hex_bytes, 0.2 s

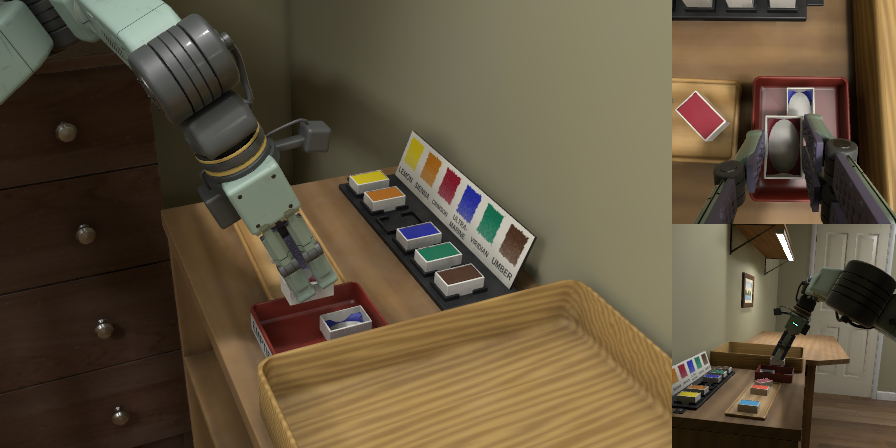R -30 454 656, 38 91 16, 38 0 -92, 29. Camera 1362, 0 52 85, 100 -1 0

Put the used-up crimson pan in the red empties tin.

73A88E829800800800E04
